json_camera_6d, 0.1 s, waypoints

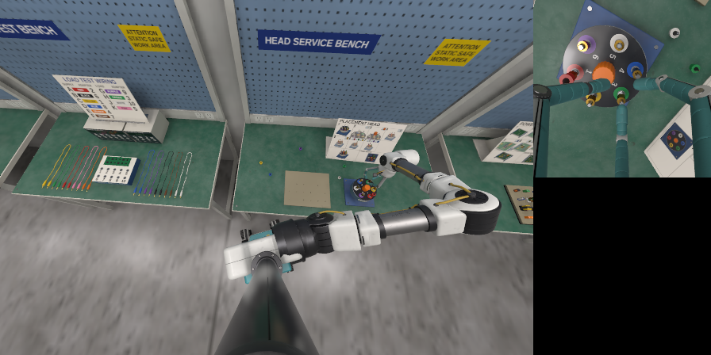R 621 15 1066, 1 34 94, 11 -94 34, 33, tips 0 -23 200, 20 11 199, -20 11 199. Base. Camera 1180, -1 -36 -93
{"arm": {"position": [0.621, 0.015, 1.066], "rotation": [-0.994, -0.102, 0.047, 0.112, -0.935, 0.335], "gripper": 0.033, "thumb": [0.000, -0.023, 0.200], "index": [0.020, 0.011, 0.199], "middle": [-0.020, 0.011, 0.199]}, "base": [0.000, 0.000, 0.000]}

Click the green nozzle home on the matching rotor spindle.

{"arm": {"position": [0.589, -0.056, 1.124], "rotation": [-0.993, -0.106, 0.044, 0.114, -0.937, 0.331], "gripper": 0.033, "thumb": [0.000, -0.023, 0.200], "index": [0.020, 0.012, 0.199], "middle": [-0.020, 0.011, 0.198]}, "base": [0.001, 0.000, 0.001]}
